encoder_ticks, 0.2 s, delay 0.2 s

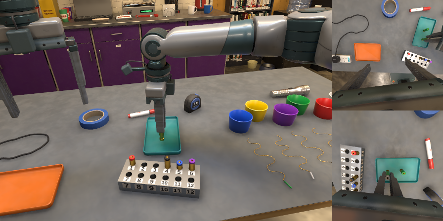R joints 88 16 -94 76 89 -85 -1, 689 -45 76, 0 0 -100, 88 -47 0, 15. L joints 103 39 -89 96 -79 98 -122, 623 219 257, 0 0 -100, 0 -100 0, 128. Torso joints 689. Camera 161 112 481, 80 -27 -53, -34 -94 -4
3047,2225,982,2917,3058,1080,2038,15,3221,2491,1036,3142,1150,3164,661,128,689

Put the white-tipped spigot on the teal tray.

3032,2223,978,2911,3046,1092,2036,0,3221,2492,1036,3142,1150,3164,661,128,689
